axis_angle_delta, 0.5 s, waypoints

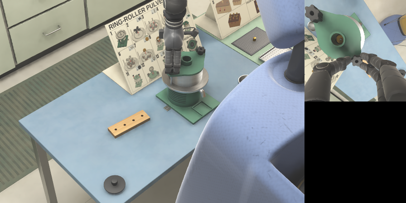R 710 -247 215, -2 1 -100, -81 59 2, 23, tips 0 -23 176, 15 23 178, -15 22 178. Base. Camera -312 582 1360, 57 -41 -71, -58 -82 1

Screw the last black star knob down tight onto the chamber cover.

position: -0.3 0.0 -0.1; rotation: 0.00 0.00 -1.00 55.3; gripper: 0.8; thumb: 0.0 1.1 -0.4; index: 0.0 -0.7 -0.3; middle: 0.0 -0.8 -0.3
base: 0.0 0.0 0.0
